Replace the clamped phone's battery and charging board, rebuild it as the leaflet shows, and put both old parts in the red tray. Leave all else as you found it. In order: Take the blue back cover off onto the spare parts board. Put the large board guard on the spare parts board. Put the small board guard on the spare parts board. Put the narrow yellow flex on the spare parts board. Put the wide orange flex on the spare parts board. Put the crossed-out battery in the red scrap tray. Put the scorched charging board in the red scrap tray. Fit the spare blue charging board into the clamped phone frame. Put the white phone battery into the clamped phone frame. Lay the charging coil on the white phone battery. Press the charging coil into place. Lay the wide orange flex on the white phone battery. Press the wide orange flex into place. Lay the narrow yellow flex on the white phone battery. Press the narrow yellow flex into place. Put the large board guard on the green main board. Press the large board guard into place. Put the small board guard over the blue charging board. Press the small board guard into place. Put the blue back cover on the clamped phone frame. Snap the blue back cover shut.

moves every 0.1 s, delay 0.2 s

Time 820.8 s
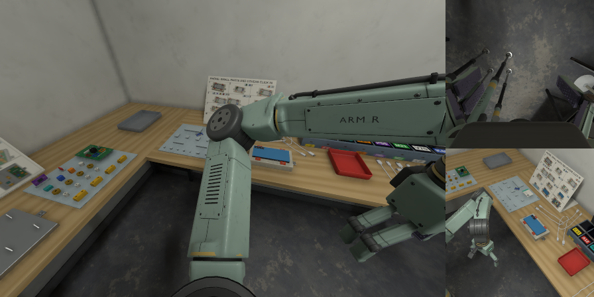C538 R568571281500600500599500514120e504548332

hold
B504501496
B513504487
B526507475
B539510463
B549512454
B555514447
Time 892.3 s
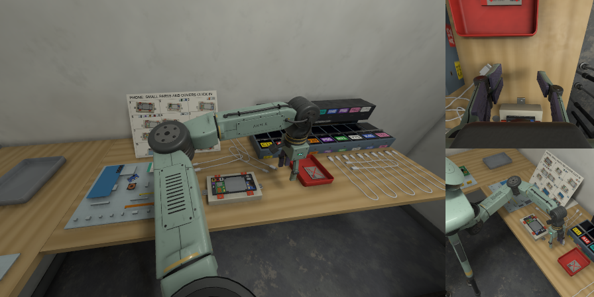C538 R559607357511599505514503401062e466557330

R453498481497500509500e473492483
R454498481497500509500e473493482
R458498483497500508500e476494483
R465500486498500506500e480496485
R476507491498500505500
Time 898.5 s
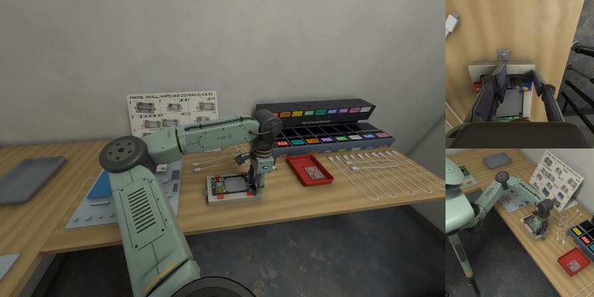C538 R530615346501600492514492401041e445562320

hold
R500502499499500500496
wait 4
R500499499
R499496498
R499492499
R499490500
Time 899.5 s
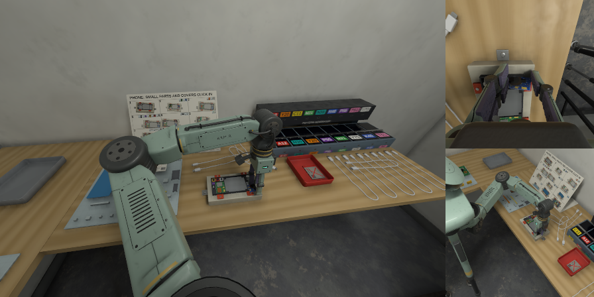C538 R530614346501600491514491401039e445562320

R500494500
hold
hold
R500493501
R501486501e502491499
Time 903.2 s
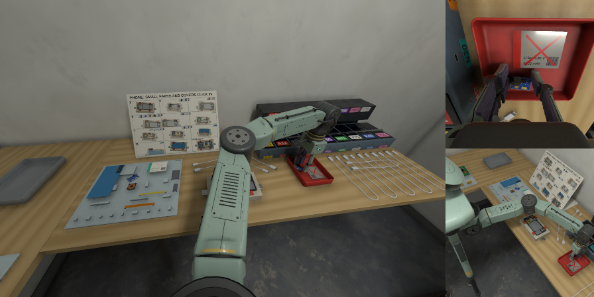C538 R588621379500600500516500401039e508564336

hold
hold
R500500500500500500510
R500500500500500500507
hold
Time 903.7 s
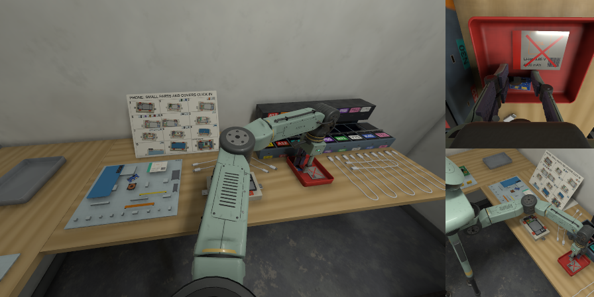C538 R588622379500600500516500401039e508565337

hold
hold
hold
R500492500
R499483500
R498473500500499500500
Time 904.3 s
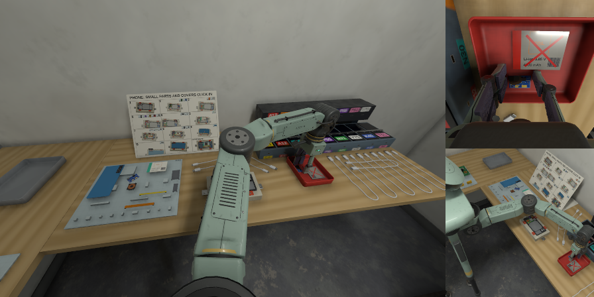C538 R588622379500600500516500401046e508565337

R495469499500498500500
R483474498500494500500e484484498
R468483497500489500510e468485499
R455489497500485500500e455489499
R450490496499483500500e452491497
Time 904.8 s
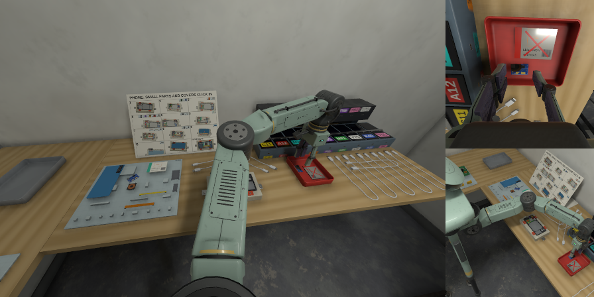C538 R584609379500600501520501402046e505559336

R448491495499481500500e451491494
R447491495499481500500e452491491
R447491495499482501500e454492488
R447492495499482501500e456492485
R446493496499481500500e456491482
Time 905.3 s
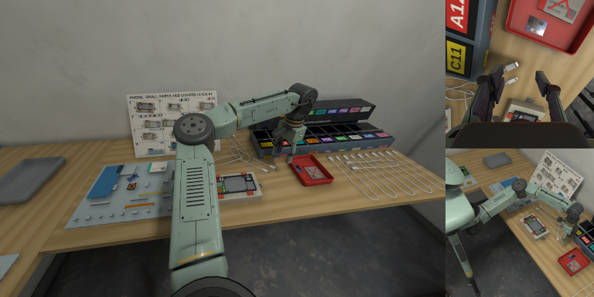C538 R558604376501600501550501413056e479553333

R446494495499481500500
R447495495499481501500
R447496496499481501500e462495477
R447496496499482500500e464494475
R448496495500482500500e466496474
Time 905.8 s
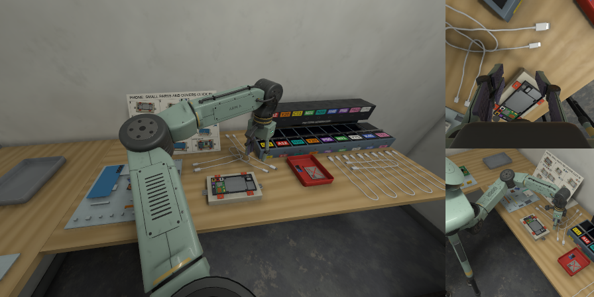C538 R530600374500600501576500435056e455550323

R448498495500482501500e468498473
R446499495499481501500e470498472
R447500495499481500500e473498472
R448500495500482500500e475499472
R448501496500482500500e477500472
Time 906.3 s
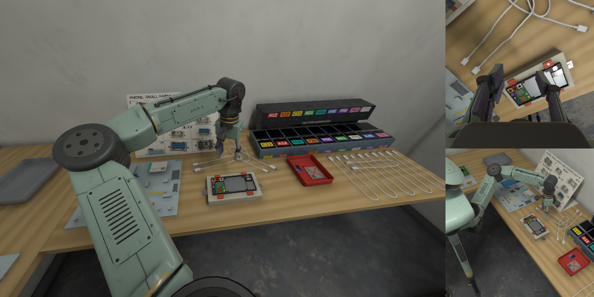C538 R498598371500600501595500469056e434548305

R448501496499482500500e480500473
R448502495499482501500e482500473
R448503495500482501500e484501474
R447504495500481500500e485502475
R448505496500481500500e487502477
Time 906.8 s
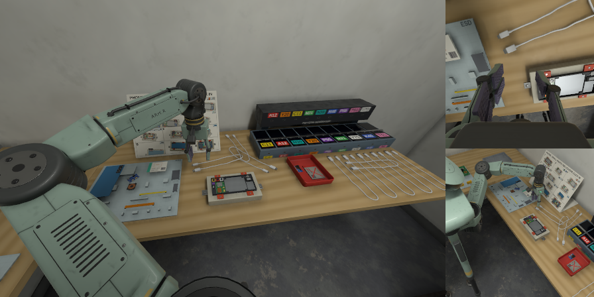C538 R470599368500600500600500503056e422548289

R447505496500481501500e489502478
R448506495500482501500e491502480
R448507495500482500500e491505482
R448507496500482500500e492506485
R449508496500482501500e494505487
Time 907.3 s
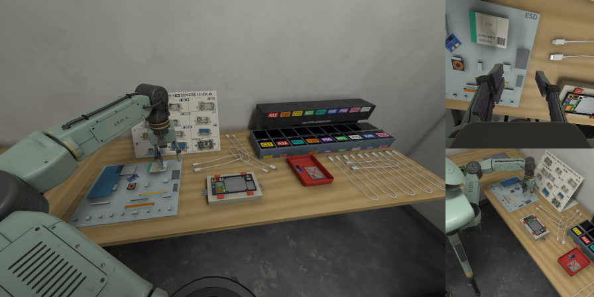C538 R444601366500600500594500534056e417549280

R450509495500482501500e495504489
R448510495500482501500e495506491
R449510495500483500500e496506494
R458509496500485500500
R466510497500488501500
